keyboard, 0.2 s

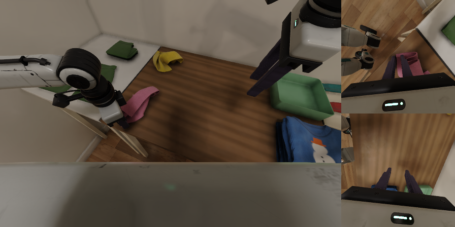R 241 231 243, 6 98 16, 38 -18 91, 50. L -185 405 207, -3 100 5, -51 -6 86, 19. Base. Head 0 58. Camera 420, 0 85 53, 100 0 0

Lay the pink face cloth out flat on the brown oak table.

L> w1 x4
